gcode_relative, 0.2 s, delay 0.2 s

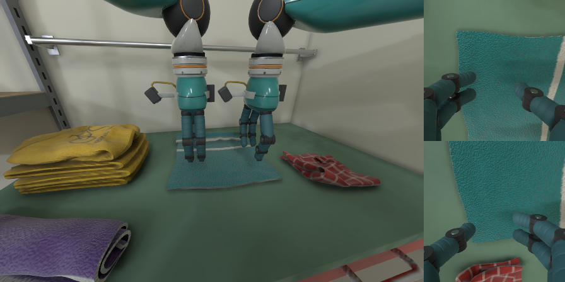R 496 -96 927, 4 0 -100, 99 11 4, 44, tips 0 -31 146, 12 30 147, -12 30 147. L 488 35 927, 3 -1 -100, 100 9 3, 44, tips 0 31 145, 12 -30 147, -12 -30 147. Base. Head 0 24. Camera 201 0 1072, 91 0 -41, 0 -100 0

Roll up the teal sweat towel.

T1 G91 G1 X-0.8 Y-0.3 Z-0.8 A0.0 B0.0 C0.0 S44.2
T2 G91 G1 X-0.8 Y0.0 Z-0.8 A0.0 B0.0 C0.0 S44.5
